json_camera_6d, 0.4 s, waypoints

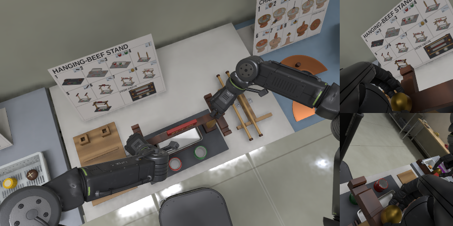R 179 -7 818, 0 28 96, -70 69 -20, 21, tips 12 22 104, 20 57 105, 4 56 105, -8 34 52, -17 33 46. L -96 110 784, -1 29 96, 69 69 -21, 22, tips 12 -21 104, 20 -56 105, 5 -56 105, -8 -34 51, -17 -33 46. Base. Camera 1047, 0 -28 -96
{"right": {"position": [0.179, -0.007, 0.818], "rotation": [0.716, 0.669, -0.200, -0.698, 0.687, -0.202], "gripper": 0.021, "thumb": [0.012, 0.022, 0.104], "index": [0.020, 0.057, 0.105], "middle": [0.004, 0.056, 0.105], "ring": [-0.008, 0.034, 0.052], "little": [-0.017, 0.033, 0.046]}, "left": {"position": [-0.096, 0.110, 0.784], "rotation": [0.722, -0.662, 0.204, 0.692, 0.692, -0.205], "gripper": 0.022, "thumb": [0.012, -0.021, 0.104], "index": [0.020, -0.056, 0.105], "middle": [0.005, -0.056, 0.105], "ring": [-0.008, -0.034, 0.051], "little": [-0.017, -0.033, 0.046]}, "base": [0.000, 0.000, 0.000]}

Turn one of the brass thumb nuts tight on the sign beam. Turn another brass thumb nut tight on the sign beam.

{"right": {"position": [0.178, -0.007, 0.818], "rotation": [-0.014, 0.958, -0.286, -1.000, -0.014, 0.004], "gripper": 0.007, "thumb": [0.015, 0.043, 0.097], "index": [0.019, 0.045, 0.101], "middle": [0.004, 0.045, 0.101], "ring": [-0.008, 0.034, 0.049], "little": [-0.017, 0.033, 0.044]}, "left": {"position": [-0.096, 0.111, 0.783], "rotation": [0.987, 0.158, -0.040, -0.162, 0.944, -0.286], "gripper": 0.007, "thumb": [0.014, -0.043, 0.097], "index": [0.018, -0.044, 0.101], "middle": [0.005, -0.047, 0.101], "ring": [-0.008, -0.034, 0.050], "little": [-0.017, -0.033, 0.045]}, "base": [0.000, 0.000, 0.001]}
